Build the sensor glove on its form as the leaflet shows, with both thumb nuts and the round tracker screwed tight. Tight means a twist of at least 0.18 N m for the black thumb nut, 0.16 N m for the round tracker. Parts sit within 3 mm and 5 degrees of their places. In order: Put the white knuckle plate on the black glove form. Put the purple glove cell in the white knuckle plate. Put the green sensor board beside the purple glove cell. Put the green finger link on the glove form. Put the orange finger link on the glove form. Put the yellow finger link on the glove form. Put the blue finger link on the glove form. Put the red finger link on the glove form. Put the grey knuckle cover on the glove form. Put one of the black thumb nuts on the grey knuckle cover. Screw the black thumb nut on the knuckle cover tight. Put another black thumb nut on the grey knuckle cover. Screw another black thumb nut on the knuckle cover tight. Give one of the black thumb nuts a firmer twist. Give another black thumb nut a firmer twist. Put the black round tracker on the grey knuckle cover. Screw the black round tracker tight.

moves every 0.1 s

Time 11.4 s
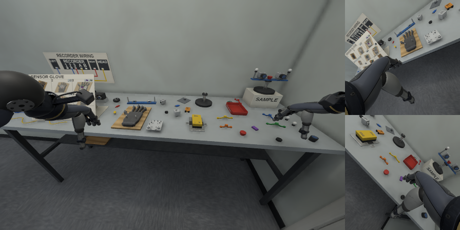C534 R625573341500600500483500599096t515488623i521606624m504606625r487607622l472604602e634578260 L430565322500600500517500401096t515512623i521394624m504394625r487393622l472396602e373550256 E490533

hold
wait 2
Re499500500 Le499498499
Re498500499 Le499496498
Re498500499 L500501500e499496498
R500501500e498500498 Le498496497
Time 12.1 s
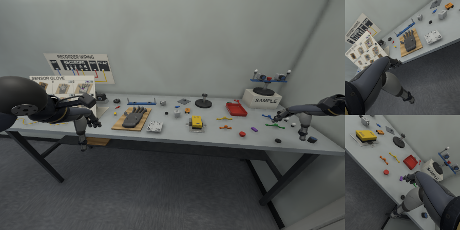C534 R625576342500600500483500599096t515488623i521606624m504606625r487607622l472604602e634580260 L430568322500600500517500401096t515512623i521394624m504394625r487393622l472396602e373552256 E490533

R500501500e497499498 Le498494497
Re496498498 Le498493496
Re496498497 Le498493496
Re496497497 Le498492496
Re496497497 Le498491496
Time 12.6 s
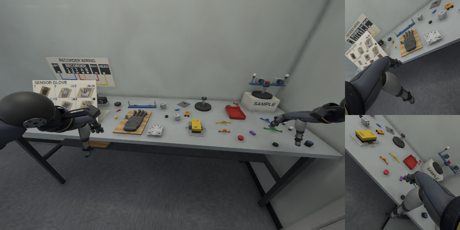C534 R625584342500600500483500599096t515488623i521606624m504606625r487607622l472604602e632587258 L430576322500600500517500401096t515512623i521394624m504394625r487393622l472396602e372555254 E490533

Re496496496 Le498490495
Re495495496 Le498489495
Re494494495 Le498488495
Re494493494 L500501499e498488495
Re494492494 Le498487495
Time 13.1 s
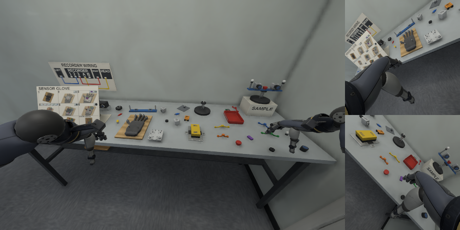C534 R625594341500600500483500599096t515488623i521606624m504606625r487607622l472604602e629594256 L430586322500600500517500401096t515512623i521394624m504394625r487393622l472396602e371560251 E490533

Re494492494 Le498487495
Re494492494 Le499487496
Re494491494 Le499487496
Re494490494 Le499487496
Re494490493 Le499487496
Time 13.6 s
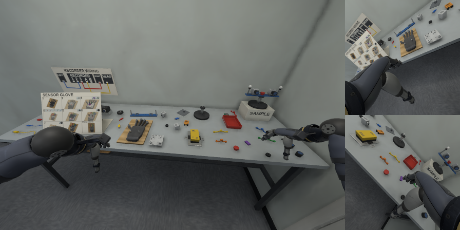C534 R625606341500600500483500599096t515488623i521606624m504606625r487607622l472604602e626601253 L430598322500600500517500401096t515512623i521394624m504394625r487393622l472396602e370564249 E490533

Re494490494 Le500487497
Re494490494 Le500487497
Re494489494 Le500487497
Re494488494 Le500487497
Re494488494 Le500486497
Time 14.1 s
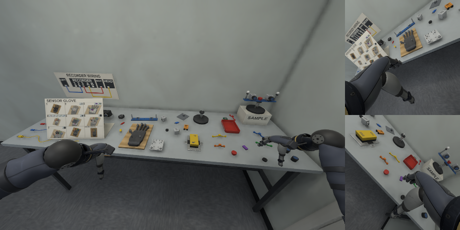C534 R625618342500600500483500599096t515488623i521606624m504606625r487607622l472604602e622606249 L430610322500600500517500401096t515512623i521394624m504394625r487393622l472396602e370568248 E490533

Re494488494 Le500486498
Re494488495 Le501487498
Re494487495 Le501487498
Re494487495 L500499500e501487498
Re495488496 Le501488499
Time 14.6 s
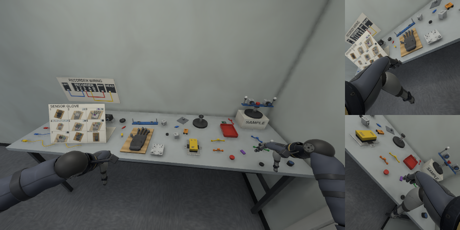C534 R625629341500600500483500599096t515488623i521606624m504606625r487607622l472604602e619610246 L430621322500600500517500401096t515512623i521394624m504394625r487393622l472396602e371572246 E490533

Re496490496 Le501490499
R500499500e496491497 Le501492499
Re496492498 Le501493500
Re497493498 Le501494500
hold
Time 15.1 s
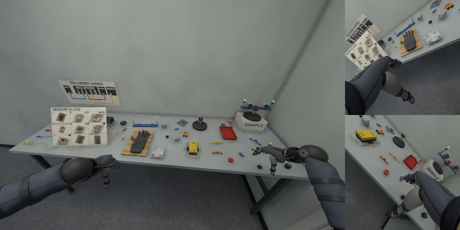C534 R625636341500600500483500599096t515488623i521606624m504606625r487607622l472604602e617612245 L430628322500600500517500401096t515512623i521394624m504394625r487393622l472396602e371574246 E490533

Re499496499 L500499500e500496500
Le500495500
hold
hold
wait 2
E506510
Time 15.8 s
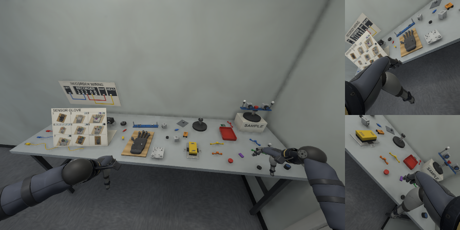C534 R625637341500600500483500599096t515488623i521606624m504606625r487607622l472604602e617612244 L430629322500600500517500401096t515512623i521394624m504394625r487393622l472396602e371574246 E490533

E520531
R500499500 E534552
E538558
E528543
hold
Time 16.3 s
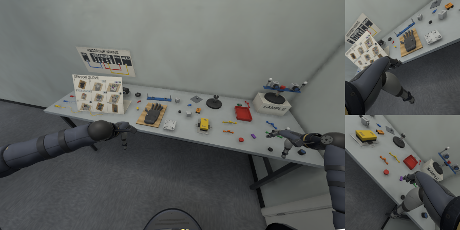C546 R641631326500600500497500600096t515488623i521606624m504606625r487607622l472604602e618607231 L445623334500600500503500400096t515512623i521394624m504394625r487393622l472396602e376569268 E499546

hold
hold
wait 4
Lr500501500
Li501500500m501500500r500518501l500505503
Li502500500r501548490l503533506
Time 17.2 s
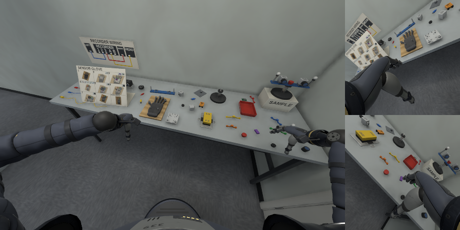C548 R643630323500600500499500600096t515488623i521606624m504606625r487607622l472604602e618606229 L447623336500600500501500400096t515512623i521394624m504394625r488398622l472397603e377568271 E500548

Li502500500m502500500r502562461l507560489
Lr502542450l507556460
Lr501516459l502528455
Ll500503472
Lr500500494l500499493
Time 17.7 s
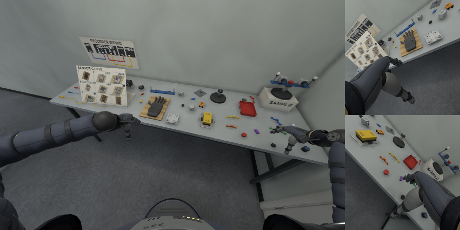C548 R643630323500600500499500600096t515488623i521606624m504606625r487607622l472604602e618606229 L447623336500600500501500400096t515512623i523394624m506394625r490460569l478461564e377568271 E500548

R499500499 L500499500r501500498l501500498
R490500496500497500500 L497493498500502500500l501500498
R479500492500493500500 L493487494500505500500r500500499
R468500487500488500500 L482496485500515500500l500500498
R459500483500484500500 L471512477500526500500
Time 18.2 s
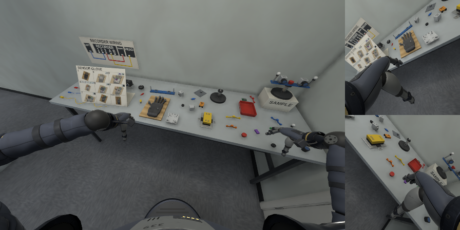C548 R634631320500600500489500599096t515488623i521606624m504606625r487607622l472604602e616607225 L443620333500600500489500401096t515512623i523394624m506394625r490460566l479461561e372564264 E500548

R453501481500480500500 L467519474500531500500
R451501481500477500500 L470518476500531499500
R455501483500477501500 L475515481500529499500
R461502485499479501500 L478513484500526500500
R463502486499480501500 L479512484500525500500
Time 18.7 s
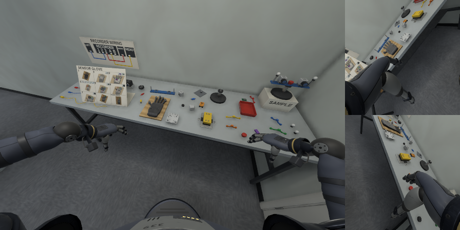C548 R610631310501600500451500587096t515488623i521606624m504606625r487607622l472604602e614608217 L429629321500600500438500421096t515512623i523394624m506394625r490460566l478461560e366555244 E500548

R464501486500482501500 L479513484500525500500
R465501486500484500500 L478513484500525500500
R467501487500486500500e496502497 L476514481499526500500
R470501488499488501500e495502498 L474515479500527500500
R475501490499491501500 L477514482500523499500
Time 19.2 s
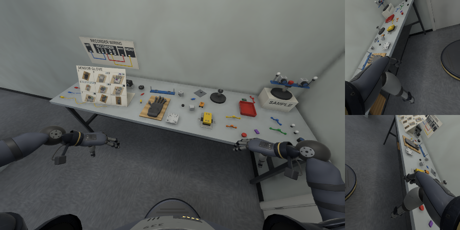C548 R591632303500600500427500568096t515488623i521606624m504606625r487607622l472604602e613608214 L416637311499600500409500459096t515512623i523394624m506394625r490460566l478461560e365553239 E500548

R481501493500494500500 L482511486500516499500
R489500496500496500500 L490506492500508500500
R496500498
R500500500 L500500499
L500500500500501500500
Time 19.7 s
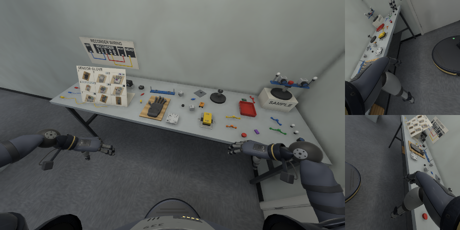C548 R585632300500600500423500563096t515488623i521606624m504606625r487607622l472604602e612609213 L411640307500600500404500473096t515512623i523394624m506394625r490460566l478461560e365553239 E500548

L500500500
hold
hold
B500500496
B500500488
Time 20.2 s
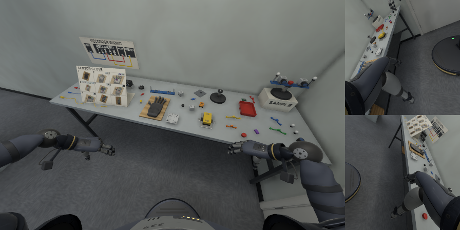C548 R585632300500600500423500564096t515488623i521606624m504606625r487607622l472604602e612609214 L411640307501600500403501474096t515512623i523394624m506394625r490460566l478461560e365553239 E500548

B500500477
B500500466
R501500499 L501500501 B500500455
B500500447
B500500440
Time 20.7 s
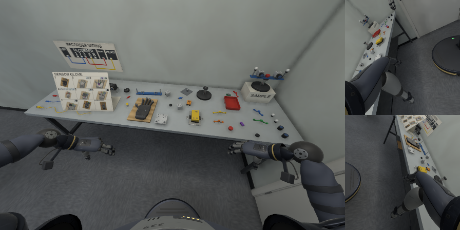C548 R585632300500600500423500564096t515488623i521606624m504606625r487607622l472604602e612609213 L411640307501600500403501474096t515512623i523394624m506394625r490460566l478461560e365553239 E500548

R501500500 L501499500 B500500433
B500500428
B500500425
B500500423
R500500499 L500500500 B500500423
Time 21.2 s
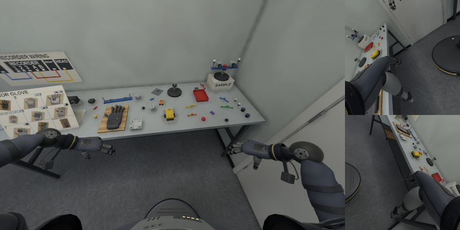C548 R586632300500600500423500564096t515488623i521606624m504606625r487607622l472604602e612609213 L411640307501600500403501474096t515512623i523394624m506394625r490460566l478461560e365553239 E500548

B500500424
B500500427
B500500432
B500500438
B500500445
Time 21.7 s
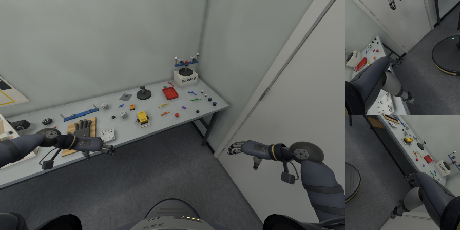C548 R586632300500600500423500564096t515488623i521606624m504606625r487607622l472604602e612609213 L411640307500600500403500474096t515512623i523394624m506394625r490460566l478461560e365553239 E500548

B500500453
R499500501 B500500462
L499500499 B500500473
B500500484
L499500499 B501500494
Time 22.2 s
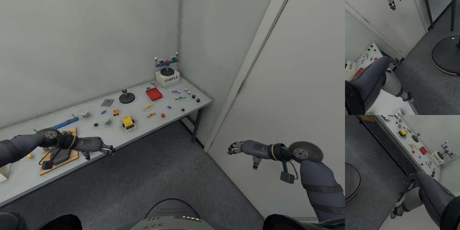C548 R585633300500600500423500564096t515488623i521606624m504606625r487607622l472604602e612609213 L411640307500600500403500474096t515512623i523394624m506394625r490460566l478461560e365553239 E500548

R499499500 L499500499 B508500499
B519500501
R500501503 B532500501
B543500501
B551500500
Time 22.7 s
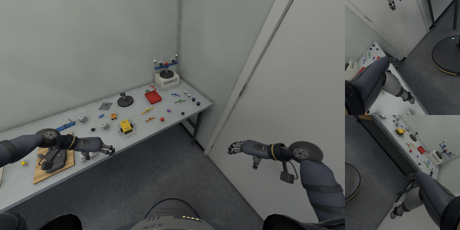C548 R585632301500600500423500564096t515488623i521606624m504606625r487607622l472604602e612609214 L411640307500600501403501474096t515512623i523394624m506394625r490460566l478461560e365553240 E500548

B557500500
B561500501
B562500501
B560500500
B555500500
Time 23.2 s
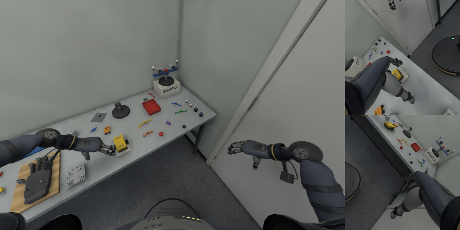C548 R585632300500600500423500564096t515488623i521606624m504606625r487607622l472604602e612609213 L411640306500600500403500474096t515512623i523394624m506394625r490460566l478461560e365553238 E500548

B547500500
B537500500
B526500500
B513500500
B503500505
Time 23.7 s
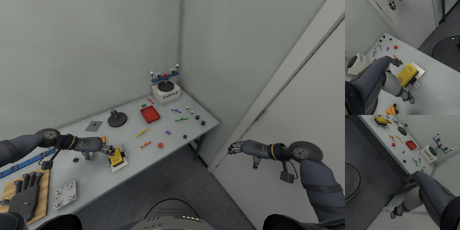C548 R585633300500600499423501564096t515488623i521606624m504606625r487607622l472604602e612608212 L411640306500600500403500474096t515512623i523394624m506394625r490460566l478461560e365553238 E500548

B499500519
R499499498 L499499497 B499500537
B500500551
L498501501500499500500 B500500560
R499500502 B500500562
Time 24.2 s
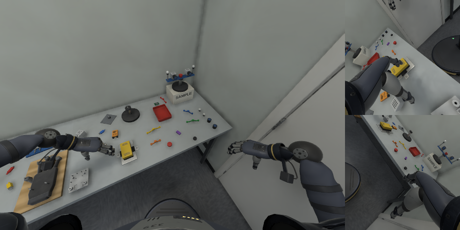C548 R585632300500600500423500564096t515488623i521606624m504606625r487607622l472604602e612609213 L410640306500600500404500473096t515512623i523394624m506394625r490460566l478461560e365553238 E500548

B500500559
B500500549
R501500499 B500500535
L502500501 B500500517
R501501500
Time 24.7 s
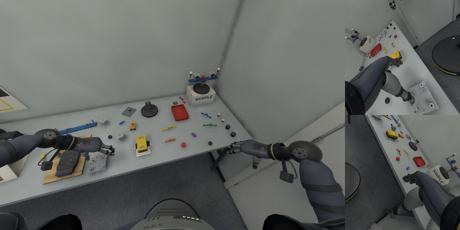C548 R585632301500600500423500564096t515488623i521606624m504606625r487607622l472604602e613609214 L411640307500600500404500473096t515512623i523394624m506394625r490460566l478461560e365553238 E500548

R502501499 L502500501
R501500499
hold
hold
hold
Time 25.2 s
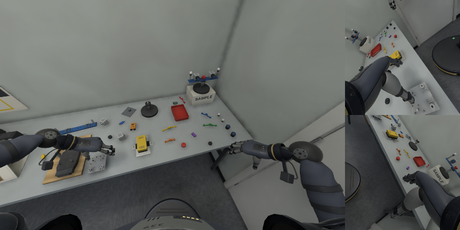C548 R585632300500600500423500564096t515488623i521606624m504606625r487607622l472604602e612609214 L411640307500600500404500473096t515512623i523394624m506394625r490460566l478461560e365553239 E500548

hold
L491501497
L480504494
L472511492
L471517491500501499500
